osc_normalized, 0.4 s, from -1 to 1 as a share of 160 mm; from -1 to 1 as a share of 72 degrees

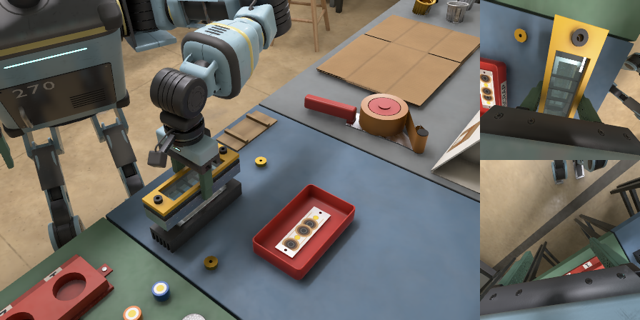R 394 -177 157, 0 0 -100, 0 100 0, 110. L 541 188 87, 0 0 -100, -90 -43 0, 58. Base. Camera 1181 37 715, -70 27 -66, 40 91 -5

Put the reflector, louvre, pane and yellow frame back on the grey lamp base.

[0.000, 0.000, 0.000, 0.000, 0.000, 0.000, -1.00, -0.002, -0.002, -0.061, 0.000, 0.000, 0.000, 0.13, 0.000, 0.000, 0.000]
